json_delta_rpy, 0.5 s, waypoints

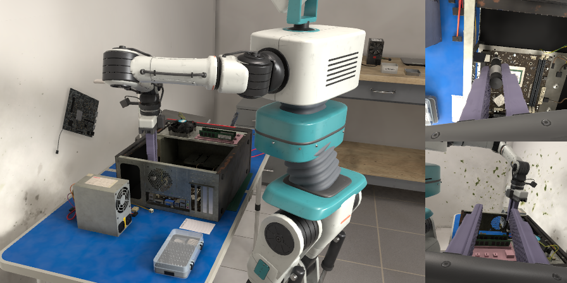R 448 -223 352, -23 97 1, 97 23 0, 42. L 442 243 158, -1 0 -100, 61 -79 0, 17. Base. Camera -555 1032 739, 63 -68 -38, -73 -68 1

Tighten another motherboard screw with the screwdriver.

{"right": {"position": {"x": 0.1, "y": -0.5, "z": 0.6}, "rotation": {"roll": -0.3, "pitch": -0.2, "yaw": -0.1}}, "left": {"position": {"x": -0.1, "y": -0.1, "z": -0.7}, "rotation": {"roll": 0.0, "pitch": -0.1, "yaw": 21.2}, "grip": 0.00}, "base": {"forward": -0.1, "left": 0.0, "turn_left": 0.0}}
